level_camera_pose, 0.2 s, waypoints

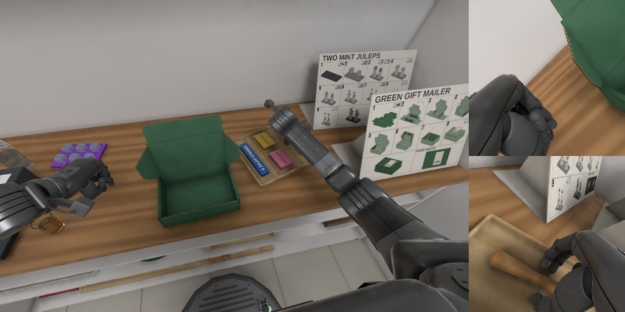R 242 557 552, 3 98 17, 88 -11 46, 35, tips 15 22 124, 24 71 125, 6 71 125, -10 40 66, -22 39 60. L -331 445 273, 1 97 26, -5 26 -96, 0, tips 21 -44 80, 18 -48 124, 6 -44 74, -10 -40 66, -22 -39 60. Base. Head -12 48. Camera 1385, 1 77 64, 100 -1 0
R560639388503598517588489546035t500500500i500500500m500500500r500500500l500500500 L417611318501597526495526404000t500500500i500500500m500500500r500500500l500500500 B500500500 E500500

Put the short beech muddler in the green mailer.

R560640388503598517588489546034r500499500 Li499499500
